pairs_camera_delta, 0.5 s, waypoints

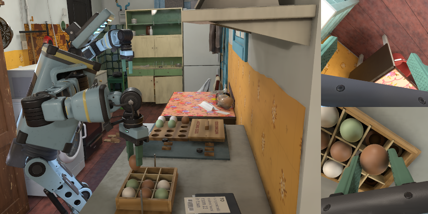R -86 177 1020, 3 97 24, -60 -18 78, 42. L -200 -221 1834, 3 97 25, -42 -22 88, 110. Base. Camera 540, -3 -97 -25

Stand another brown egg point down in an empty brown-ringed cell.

R: position x=+0 y=+21 z=+5 rotation rx=+0.0 ry=+0.1 rz=-0.1 grip=-4 | L: position x=+0 y=+0 z=+0 | base forward=+0 left=+0 turn_left=+0.0
